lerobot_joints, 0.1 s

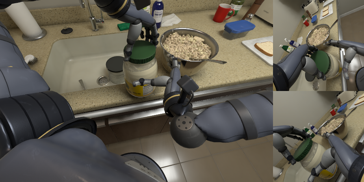R joints 108 5 -114 136 5 -83 -160, 378 160 1063, 20 95 -22, 98 -20 0, 96, tips 15 -37 107, 21 130 107, 4 131 108, -12 131 105, -31 125 83. L joints 141 69 -106 137 -82 75 -124, 382 199 1114, -2 -4 -100, -97 25 1, 92, tips 9 8 124, 23 -97 125, 4 -101 125, -13 -98 122, -28 -92 108. Torso joints 646. Camera 111 39 1346, 48 32 -82, 55 -83 0
{"right_j1.pos": 108.3, "right_j2.pos": 4.7, "right_j3.pos": -114.2, "right_j4.pos": 135.7, "right_j5.pos": 4.9, "right_j6.pos": -82.8, "right_j7.pos": -160.1, "right_grip.pos": 100, "right_thumb_x.pos": 14.8, "right_thumb_y.pos": -36.5, "right_thumb_z.pos": 106.6, "right_index_x.pos": 21.3, "right_index_y.pos": 129.8, "right_index_z.pos": 107.2, "right_middle_x.pos": 3.9, "right_middle_y.pos": 130.5, "right_middle_z.pos": 108.1, "right_ring_x.pos": -12.2, "right_ring_y.pos": 130.8, "right_ring_z.pos": 104.7, "right_little_x.pos": -30.7, "right_little_y.pos": 125.1, "right_little_z.pos": 83.2, "left_j1.pos": 141.1, "left_j2.pos": 68.7, "left_j3.pos": -105.8, "left_j4.pos": 136.8, "left_j5.pos": -82.4, "left_j6.pos": 75.4, "left_j7.pos": -123.8, "left_grip.pos": 96, "left_thumb_x.pos": 9.0, "left_thumb_y.pos": 8.2, "left_thumb_z.pos": 123.6, "left_index_x.pos": 23.3, "left_index_y.pos": -97.1, "left_index_z.pos": 125.2, "left_middle_x.pos": 4.4, "left_middle_y.pos": -100.7, "left_middle_z.pos": 125.1, "left_ring_x.pos": -12.7, "left_ring_y.pos": -98.2, "left_ring_z.pos": 121.5, "left_little_x.pos": -27.6, "left_little_y.pos": -91.6, "left_little_z.pos": 108.4, "t1.pos": 645.5}

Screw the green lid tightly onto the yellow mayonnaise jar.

{"right_j1.pos": 108.3, "right_j2.pos": 5.0, "right_j3.pos": -114.5, "right_j4.pos": 136.5, "right_j5.pos": 4.5, "right_j6.pos": -83.3, "right_j7.pos": -160.0, "right_grip.pos": 100, "right_thumb_x.pos": 14.8, "right_thumb_y.pos": -36.9, "right_thumb_z.pos": 106.3, "right_index_x.pos": 21.2, "right_index_y.pos": 129.5, "right_index_z.pos": 107.5, "right_middle_x.pos": 4.0, "right_middle_y.pos": 130.7, "right_middle_z.pos": 107.9, "right_ring_x.pos": -12.0, "right_ring_y.pos": 130.9, "right_ring_z.pos": 104.9, "right_little_x.pos": -30.7, "right_little_y.pos": 125.3, "right_little_z.pos": 83.1, "left_j1.pos": 141.6, "left_j2.pos": 69.2, "left_j3.pos": -104.3, "left_j4.pos": 135.0, "left_j5.pos": -79.1, "left_j6.pos": 75.6, "left_j7.pos": -124.8, "left_grip.pos": 80, "left_thumb_x.pos": 7.9, "left_thumb_y.pos": -35.7, "left_thumb_z.pos": 124.6, "left_index_x.pos": 20.3, "left_index_y.pos": -71.1, "left_index_z.pos": 125.2, "left_middle_x.pos": 4.7, "left_middle_y.pos": -84.0, "left_middle_z.pos": 125.0, "left_ring_x.pos": -12.6, "left_ring_y.pos": -92.1, "left_ring_z.pos": 122.1, "left_little_x.pos": -27.5, "left_little_y.pos": -91.5, "left_little_z.pos": 108.8, "t1.pos": 646.1}
